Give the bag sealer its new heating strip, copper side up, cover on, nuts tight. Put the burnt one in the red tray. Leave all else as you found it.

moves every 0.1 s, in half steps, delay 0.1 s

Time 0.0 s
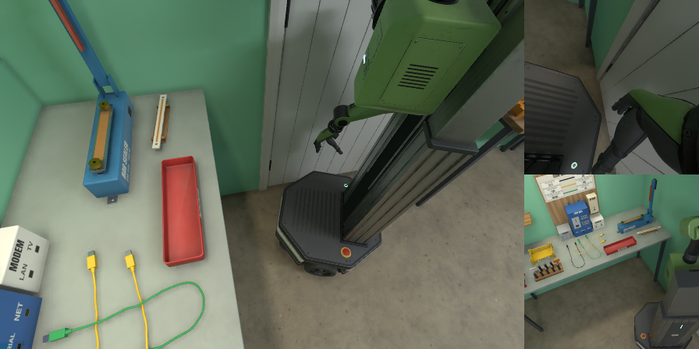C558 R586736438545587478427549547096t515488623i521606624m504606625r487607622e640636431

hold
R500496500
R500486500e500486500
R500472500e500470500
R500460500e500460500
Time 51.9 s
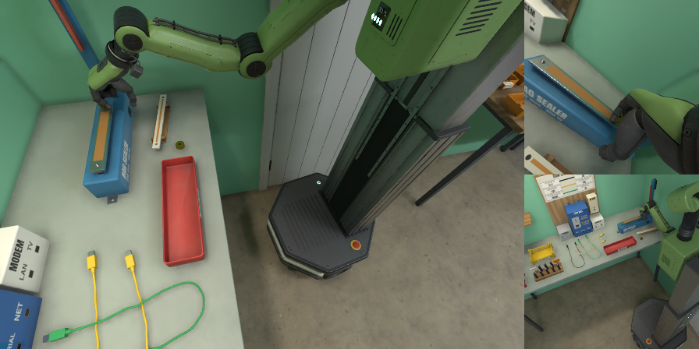C558 R406623383497599513402500479031t514514624i516576626m506544574r490540566e495600407

R491500526i499502500
R485500519504500502500i499503500
R482500513i499505500
R478500508503500500500i499507500
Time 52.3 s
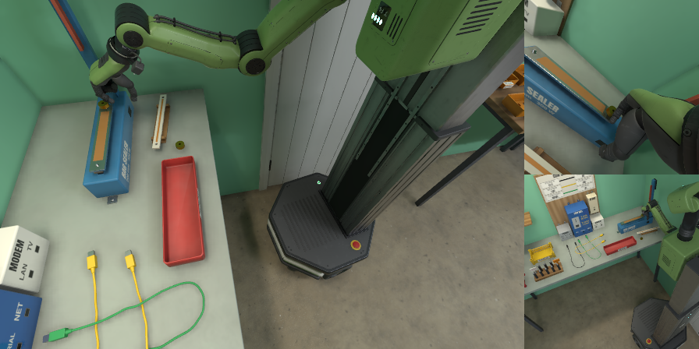C558 R404623388496599516402500479029t515514624i515572625m506544574r490540566e495600409

R473500502i499509500
R473502494499500498500i499511500
R478502484497500500500i500511500
R486500478497500500500i500509500
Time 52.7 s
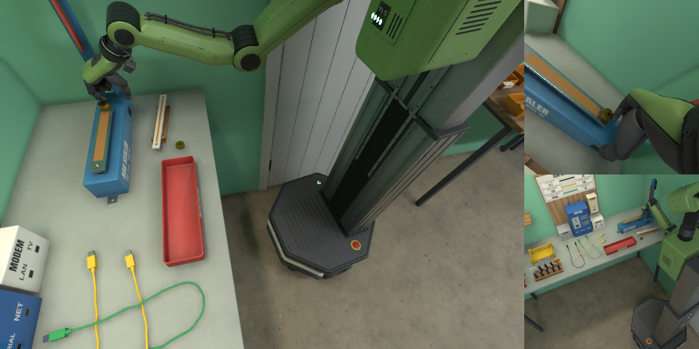C558 R400623388497599516402500480032t515514624i514579625m506544574r490540566e491597409

R493500477496500498500i501504500
R497498481497500500500i501498501
Ri501495500
hold
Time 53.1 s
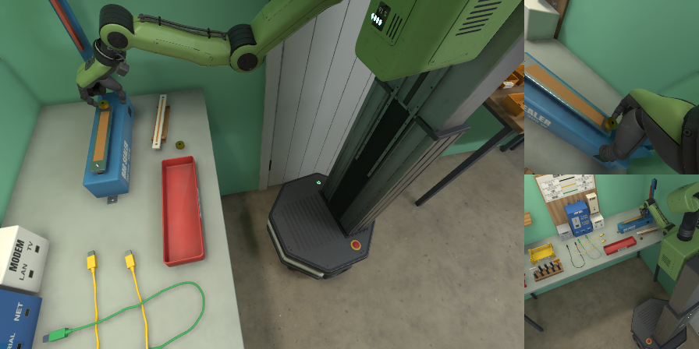C558 R398623384497599513402500479034t514514624i515584625m506544574r490540566e490595406

R500500500500500500500i500496500
hold
R503498495i500496500
R508500488497500500500i500496500
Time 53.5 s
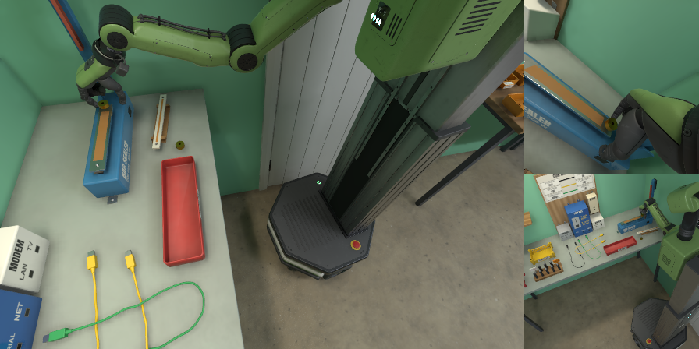C558 R398623384497599513402500479034t515514624i515582625m506544574r490540566e490595406

R515500484i500495500
R521500487497500500500i501495500
R523500493i501494500
R524500500i501493500
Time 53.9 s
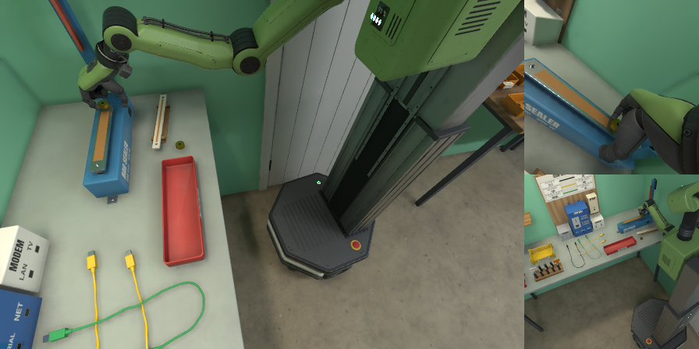C558 R401623381497599511402500479034t514514624i515583626m506544574r490540566e491596405

R522500507i500492500
R520500514502500499500
R516500521504500499500i499495499
R507500526506502500500
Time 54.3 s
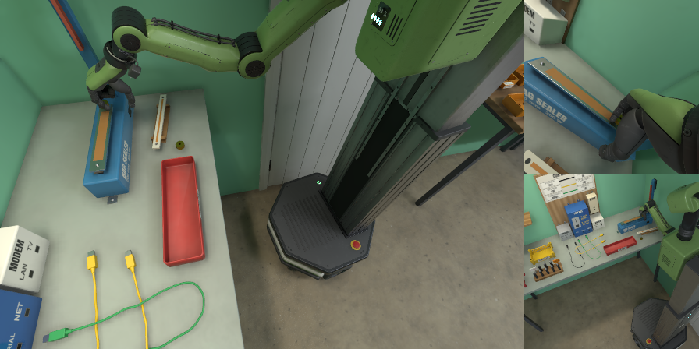C558 R405623382497599512402500479030t514514624i516576626m506544574r490540566e494599406

R499500523504502502500i500503500
R493500522504500502500i500506500
R488500516506500500500i499507501
R481502514i499508501
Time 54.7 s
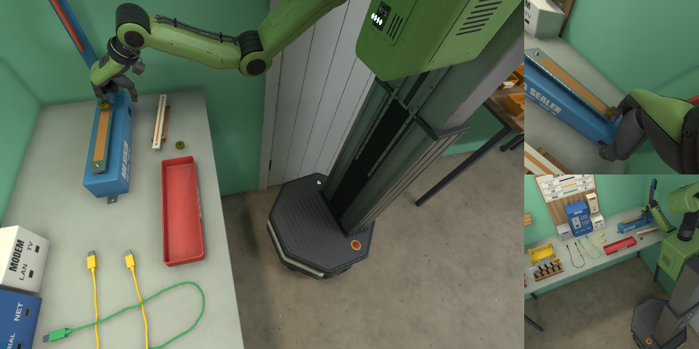C558 R405623387496599515402500479029t515514624i516574625m506544574r490540566e495600409

R477502510i499509501
R474502501i499511500
R474502491i499512500
R478502484497500500500i500511500
